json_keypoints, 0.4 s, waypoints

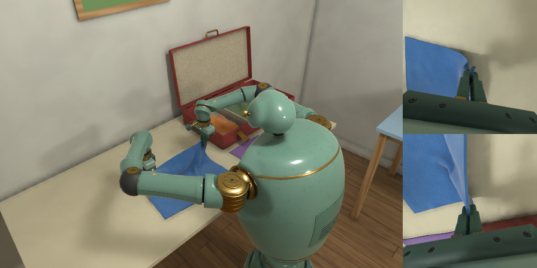R 574 -73 103, 4 -1 -100, 100 1 4, 3. L 567 277 102, 3 1 -100, 100 -7 3, 5. Base. Camera -373 741 1037, 63 -53 -57, -67 -74 -4
{"right": {"points": [569.2, -72.3, 222.6, 562.0, -73.4, 102.2, 585.2, -73.1, 103.1]}, "left": {"points": [563.5, 276.3, 221.8, 579.9, 276.1, 102.2, 554.8, 277.8, 101.4]}, "base": [0.0, 0.0, 0.000]}

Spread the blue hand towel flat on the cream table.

{"right": {"points": [616.0, -70.4, 192.7, 605.9, -71.0, 72.7, 626.1, -70.8, 72.7]}, "left": {"points": [610.5, 277.5, 191.8, 619.7, 278.6, 71.8, 599.7, 280.0, 71.9]}, "base": [-0.1, -0.4, 0.000]}
